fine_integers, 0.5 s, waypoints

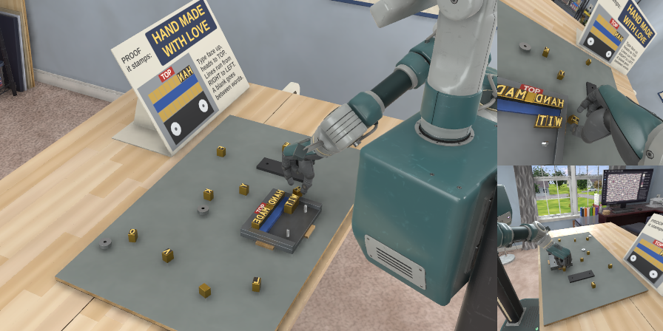R 435 -143 47, 0 -1 -100, 100 -6 0, 13, tips 15 27 125, 15 67 125, 6 43 74, -10 41 65, -22 39 60. Camera -283 707 885, 59 -57 -58, -70 -72 0
43526,-14292,4671,22876,21481,-59,1338,1512,2685,12453,1494,6735,12536,640,4312,7408,-1040,4070,6532,-2154,3894,5957

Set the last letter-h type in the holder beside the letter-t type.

43477,-14311,3779,22872,21480,-34,870,1512,3135,12453,1544,6185,12536,632,4327,7435,-1049,4075,6553,-2127,3893,5954
